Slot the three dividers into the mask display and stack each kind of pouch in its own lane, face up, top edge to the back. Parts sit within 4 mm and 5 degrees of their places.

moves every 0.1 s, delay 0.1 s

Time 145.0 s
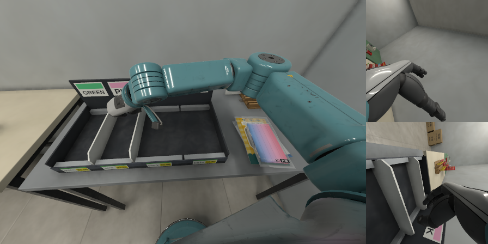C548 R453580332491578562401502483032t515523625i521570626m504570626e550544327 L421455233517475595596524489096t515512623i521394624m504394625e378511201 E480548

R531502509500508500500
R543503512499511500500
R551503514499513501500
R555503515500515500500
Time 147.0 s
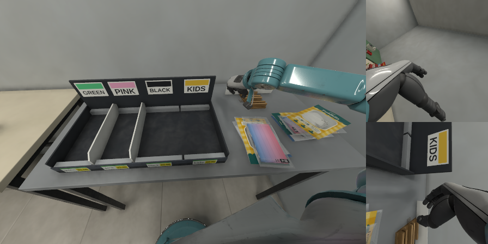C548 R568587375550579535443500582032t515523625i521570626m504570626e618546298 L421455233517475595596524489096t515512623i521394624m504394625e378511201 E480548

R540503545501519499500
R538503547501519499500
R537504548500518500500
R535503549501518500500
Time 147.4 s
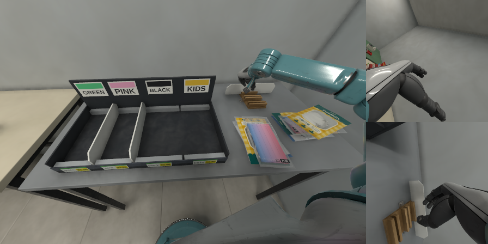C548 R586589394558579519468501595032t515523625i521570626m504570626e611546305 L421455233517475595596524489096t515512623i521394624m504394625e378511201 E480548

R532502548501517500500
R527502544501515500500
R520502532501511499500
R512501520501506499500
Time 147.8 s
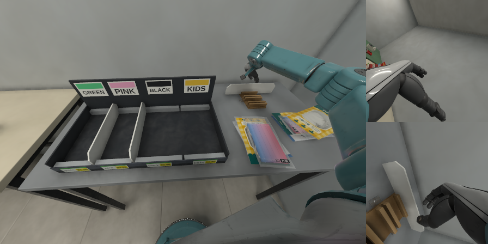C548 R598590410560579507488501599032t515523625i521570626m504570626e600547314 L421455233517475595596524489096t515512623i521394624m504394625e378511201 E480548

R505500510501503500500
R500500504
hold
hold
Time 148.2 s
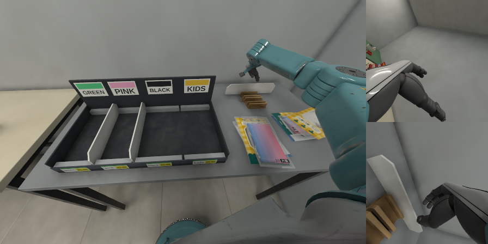C548 R600590414561579504493500600032t515523625i521570626m504570626e593548319 L421455233517475595596524489096t515512623i521394624m504394625e378511201 E480548

hold
hold
R500504500t500507500i500493500m500494500
R500510500
R500517499500499499500t500506500i500493500m500494500
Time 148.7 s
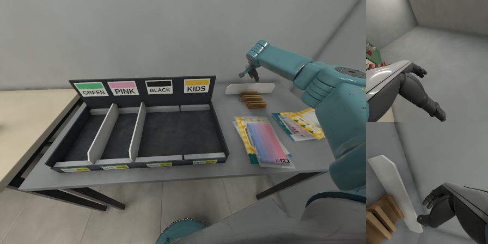C548 R600591414561579505493500600026t515526625i521566626m504567626e593548319 L421455233517475595596524489096t515512623i521394624m504394625e378511201 E480548

R499521499t500505500i500493500m500494500e499505500
R500523500t500504500i500493500m500494500
R500522500t500505500i500493500m500494500
R500518500t500505499i500493499m500494499
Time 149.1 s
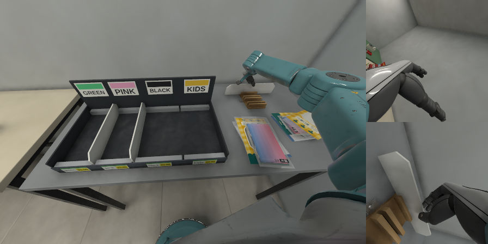C547 R600601414562579505492500600011t515532625i521558626m504560626e593551319 L421456233517475595596524489096t515512623i521394624m504394625e378511201 E480548

R500511500t500505500i500493499m500494499
R500505500t500505500m500494500
Rt501500500i500498499m501500500
R500501500t501507497i499494497m500499499
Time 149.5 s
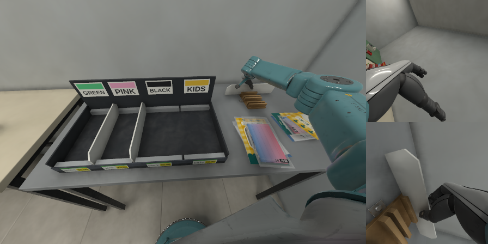C547 R600605414562579505492500600002t515536625i522553626m504553626e592553319 L421456233517475595596524489096t515512623i521394624m504394625e378511201 E480548

Rt502515494i499489495m500497497
Rt502519492i498487494m500495497
Rt502518493
Ri498486494m501495498
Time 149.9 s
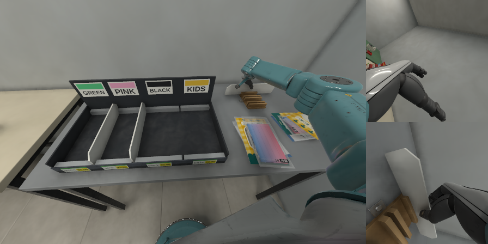C548 R600605414562579505492500600000t515538624i521552625m504553624e592553319 L421456233517475595596524489096t515512623i521394624m504394625e378511201 E480548

R500496500
R500492500
R500484500
R500477500
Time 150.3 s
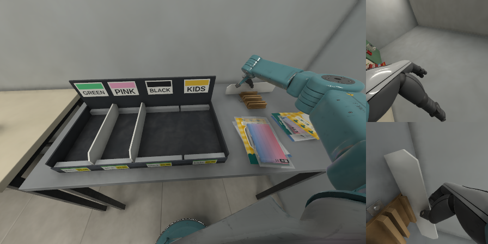C548 R599602414562579505492500600000t514538624i518552625m505553624e592552319 L421455233517475595596524489096t515512623i521394624m504394625e378511201 E480548

R500469500
R500466500
R500471500
R500480500
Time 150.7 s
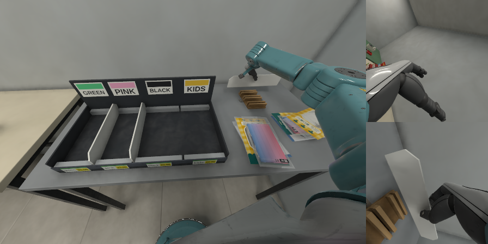C548 R600589414561579505492500600000t514538624i518552625m505553625e594547318 L421455233517475595596524489096t515512623i521394624m504394625e378511201 E480548

R500490500
hold
hold
hold
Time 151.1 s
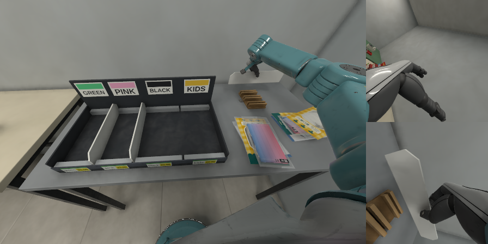C548 R600586414562579505492500600000t514538624i518552625m505553625e594546318 L421456233517475595596524489096t515512623i521394624m504394625e378511201 E480548

R495498493500499500500
R488497485500496500500
R480495473500493500500e527495483
R472493462500491500500e531494478
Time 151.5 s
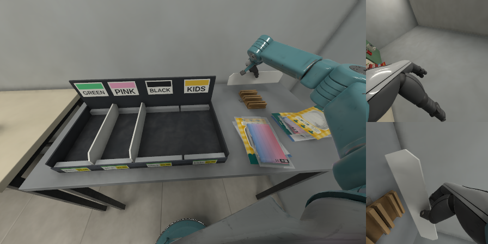C548 R596585410561579508488500599000t514538624i518552625m505553625e597546316 L421455233517475595596524489096t515512623i521394624m504394625e378511201 E480548

R466492455500489500500e529496477
R462490452500488500500
R460492452499487500500
R459493453499487501500
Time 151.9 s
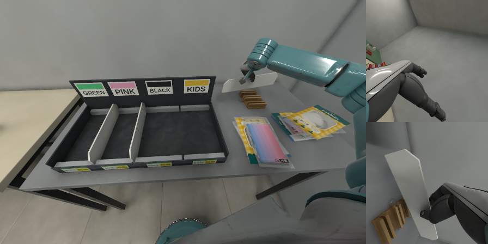C547 R581582391559578519471499596000t514538624i518552625m505553625e609545307 L421456233517475595596524489096t515512623i521394624m504394625e378511201 E480548

R458493454499487501500
R456493455499487500500
R454494458499487500500
R452494460499487500500e494495508
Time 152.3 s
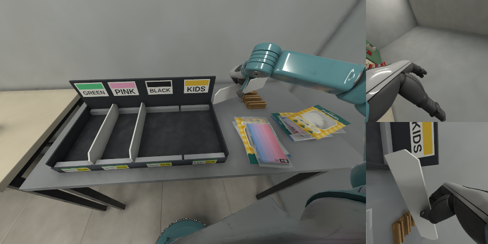C548 R563579371554578530452499588000t514538624i518552625m505553625e614544303 L421456233517475595596524489096t515512623i521394624m504394625e378511201 E480548

R450495462499486500500e486494514
R448495465500485500500e481495518
R447495468500485501500
R446496470499485501500
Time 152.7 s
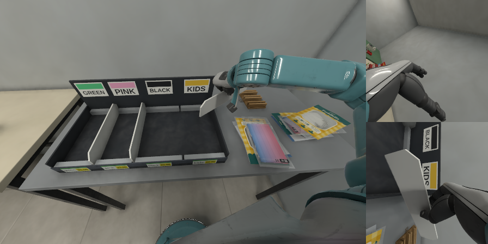C548 R538576354545578543433498574000t514538624i518552625m505553625e605542311 L421455233517475595596524489096t515512623i521394624m504394625e378511201 E480548

R446497471499484500500
R445497473500482500500e465494522
R447498474500479501500
R450500476500477501500
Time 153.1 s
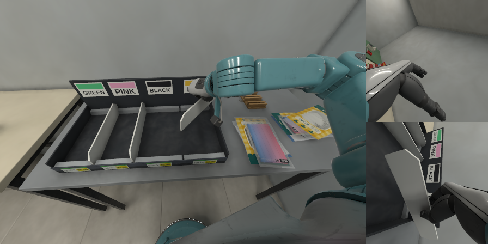C548 R517575344534579552418499557000t514538624i518552625m505553625e594541318 L421456233517475595596524489096t515512623i521394624m504394625e378511201 E480548

R457503479500474500500
R466505482500471501500
R479508486499470501500
R491512491499472501500
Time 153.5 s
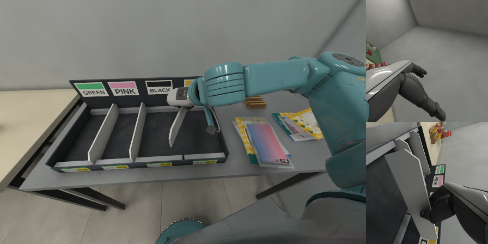C548 R499577335511579561402498520000t514538624i518552625m505553625e587542322 L421456233517475595596524489096t515512623i521394624m504394625e378511201 E480548

R499519497500478501500
R503524501500484501500e522510488
R503528505500491500500e513510492
R501528507
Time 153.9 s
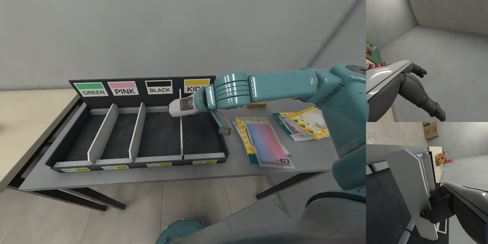C548 R498585333492579561400498491000t514538624i518552625m505553625e596546317 L421455233517475595596524489096t515512623i521394624m504394625e378511201 E480548

R500522506
R500515503
R500507502
hold
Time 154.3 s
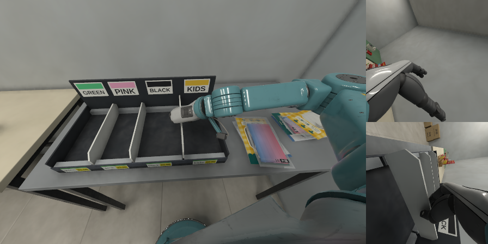C548 R498594336492579561401498490000t514538624i518552625m505553625e597551316 L421455233517475595596524489096t515512623i521394624m504394625e378511201 E480548

hold
hold
R500501501
R500502502
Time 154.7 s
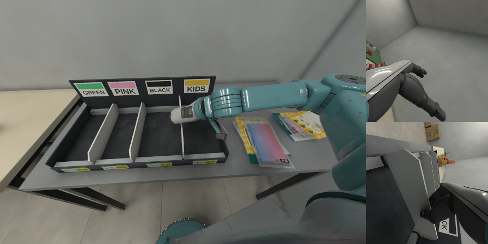C548 R498594336492579561401498490000t514538624i518552625m505553625e597551316 L421455233517475595596524489096t515512623i521394624m504394625e378511201 E480548

R501503503501500501500
R501504503
R500505502
R500505503t502517493i501486494
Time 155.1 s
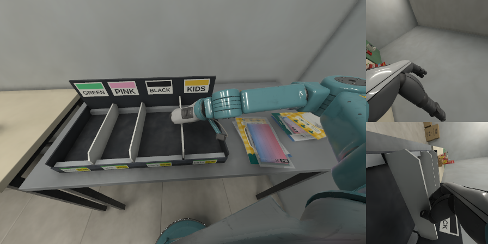C547 R498596337491578561401497489000t514538624i518552625m505553625e598552316 L421455233517475595596524489096t515512623i521394624m504394625e378511201 E480548

R500505503
R501506503
R501507503
R501507504
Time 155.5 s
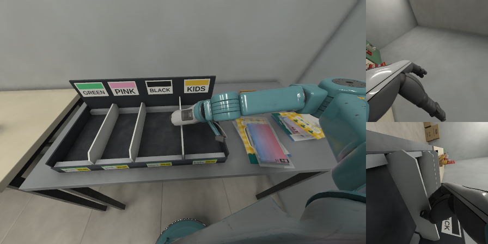C547 R498598336491578561401497489000t514538623i519552625m505553624e597553316 L421455233517475595596524489096t515512623i521394624m504394625e378511201 E480548

R500506504
R500507505
R501507505
R501507504
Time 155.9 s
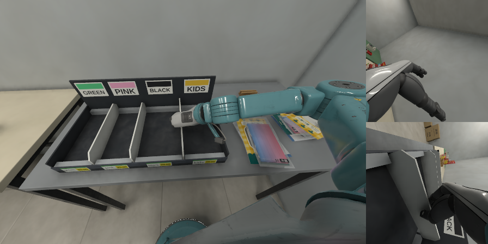C547 R497600337491578561401497489000t514538623i519552625m505553624e597555316 L421455233517475595596524489096t515512623i521394624m504394625e378511201 E480548

R501507504
R501507503
R500506502
R500505502
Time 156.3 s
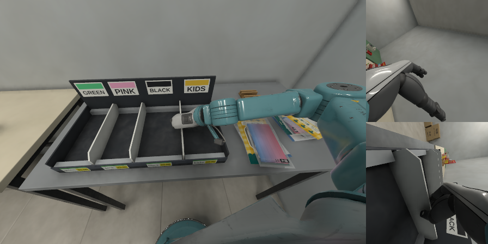C548 R498602337491578562401497489000t514538623i519552625m505553625e597556315 L421455233517475595596524489096t515512623i521394624m504394625e378511201 E480548

hold
R501504502
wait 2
Rt501509498i501493498m500498499
R501503502t501500500i500499500m500499500
R501502502t500499500i500501500m500501500
Rt500499500i499502500m500502500
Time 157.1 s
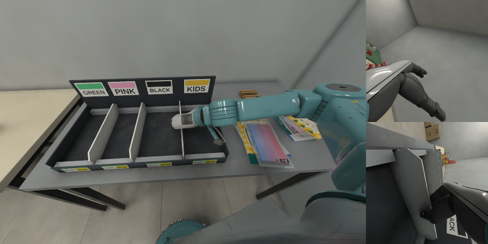C547 R498602337491578562401497489001t513537624i519552626m505553625e597557315 L421455233517475595596524489096t515512623i521394624m504394625e378511201 E480548

Rt500499500m500503500
R500500500t500498500i499503500m500503500
R500496500t501491500i500514500m500510500
R500491500t501487500i501515499m500513500
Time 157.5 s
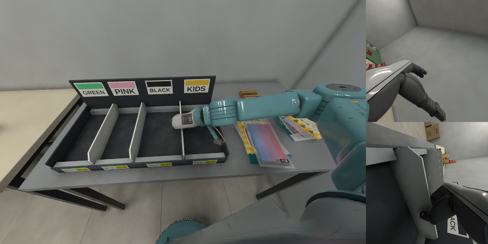C548 R498603337491578562401497490006t513535624i518555626m505556625e597556315 L421455233517475595596524489096t515512623i521394624m504394625e378511201 E480548

R500482499t501491501i502512500
R500473498i502505500m500506500
R500465496t501499500
R500461496e500476502
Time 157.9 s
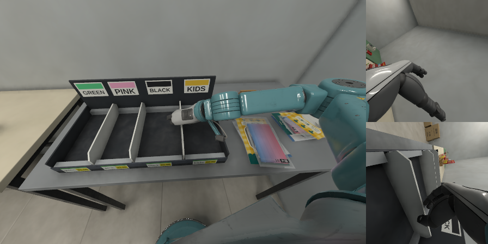C548 R498595337491578562401497490030t514524625i520569625m505569625e598553315 L421455233517475595596524489096t515512623i521394624m504394625e378511201 E480548

R500467496i501500500
R500478497
R500489499
hold
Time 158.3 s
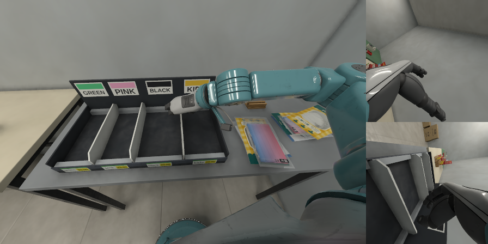C548 R498581335491578562401497490031t515524624i521570625m505570625e598545316 L421456233517475595596524489096t515512623i521394624m504394625e378511201 E480548

hold
hold
R500498500 L500498499
R500491499e500503498 L501492498e501493498
R500483499e499502496 L501484498e501485497
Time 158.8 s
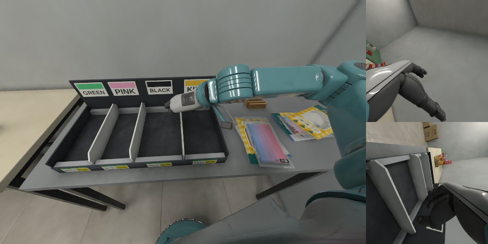C548 R498580335491578562401497490031t515524624i521570625m505570625e598545316 L421455233517475595596524489096t515512623i521394624m504394625e378510200 E480548

R501477499501500500500e499496495 L502477497e501479499
R501474500e498492495 L501475498e502477503
R500476500e498491495 L500476501e502479504
R499480500e498490496 L499480502e501482502
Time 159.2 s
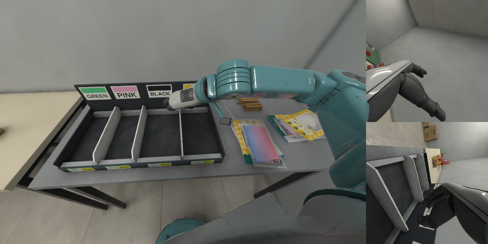C547 R497578339491578562401497490031t515524624i521570625m505570625e595551317 L421454235518475595596524489096t515512623i521394624m504394625e378509204 E480548

R500483500e498490496 L499482500501500500500e500484500
R500482501e498490495 L500481500e500483501
R500482501e498490495 L500481502e500482501
R500484500e498492495 L500484503e500483500
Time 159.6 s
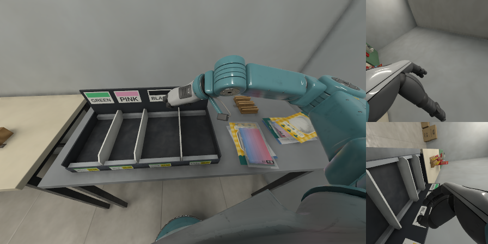C548 R496579342491578562401497490031t515524624i521570625m505570625e594555318 L419454238518475595596524489096t515512623i521394624m504394625e377510208 E480548

R500490500499500500500e498497495 L499490502499500500500e498488498
R500497501e498504496 L499496502
hold
hold
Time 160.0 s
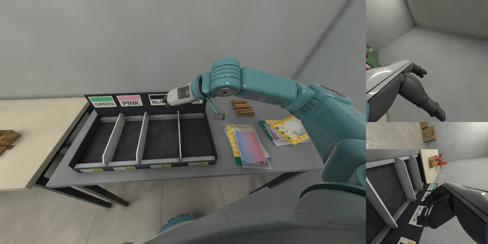C547 R495582344491579561401497490031t515524624i521570625m505570625e592562319 L418456241518475595596524489096t515512623i521394624m504394625e376513209 E480548

hold
hold
B501502499
B504510495
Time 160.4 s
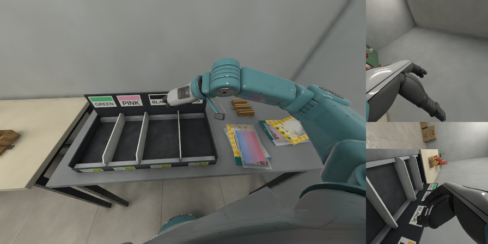C548 R495582344491578561401497490031t515524624i521570625m505570625e592561319 L418456241518475595596524489096t515512623i521394624m504394625e376513209 E480548

B510523489
B516535484
B520545479
B522551476
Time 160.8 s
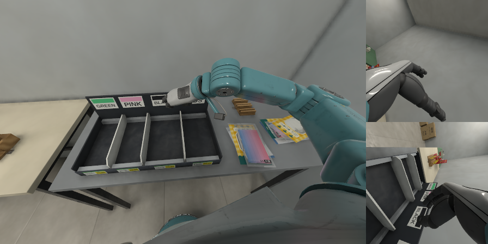C547 R495581344491578562401497489031t515524624i521570625m505570625e592561319 L418456241517475595596524489096t515512623i521394624m504394625e375513209 E480548

R499500500 B524553475
B523551476
B521546478
B517537482
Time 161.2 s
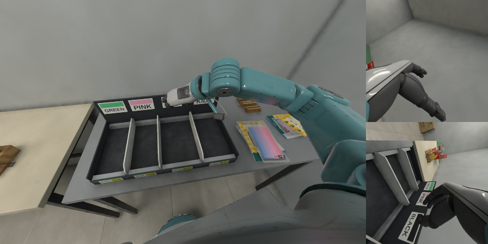C548 R495581344491578562401497490031t515524624i521570625m505570625e592561319 L418456241517475595596524489096t515512623i521394624m504394625e376513209 E480548

B512526487
B506514493
hold
hold
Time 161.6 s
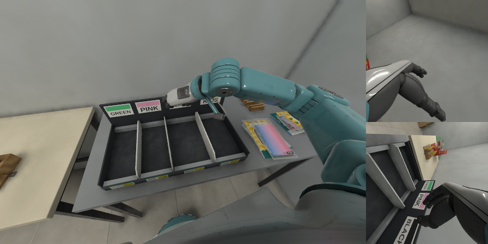C548 R495582344491578561401497490031t515524624i521570625m505570625e593561319 L418456241518475595596524488096t515512623i521394624m504394625e377513209 E480548

hold
hold
hold
hold
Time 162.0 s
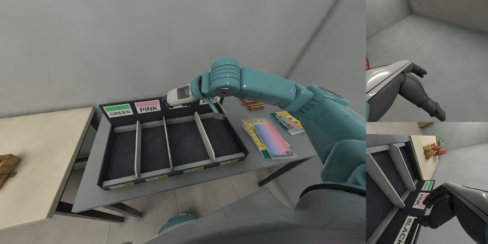C548 R495581344491578562401497490031t515524624i521570625m505570625e592561319 L418456241518475595596524489096t515512623i521394624m504394625e376513209 E480548

hold
L500500500
R500500500
hold
